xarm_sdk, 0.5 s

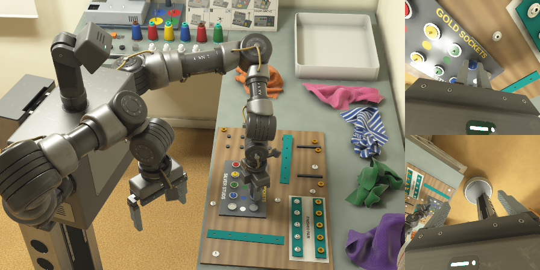R 372 -212 456, 0 0 -100, -50 -86 0, 110. L 457 281 38, 0 0 -100, 70 -72 0, 19. Base. Camera 790 -994 1452, -28 70 -66, 94 35 -3
right.set_servo_cartesian([372.3, -211.8, 456.0, -179.9, -0.2, -30.3])
right.set_gripper_position(850)
left.set_servo_cartesian([456.6, 280.9, 37.6, 180.0, -0.1, 44.2])
left.set_gripper_position(147)
base.move(0.0, 0.0, 0.0)

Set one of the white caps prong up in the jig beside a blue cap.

right.set_servo_cartesian([372.0, -211.8, 456.0, -179.9, -0.2, -30.3])
left.set_servo_cartesian([455.8, 280.5, 50.4, 179.9, -0.1, 44.2])
left.set_gripper_position(263)
base.move(0.2, 0.0, 0.0)
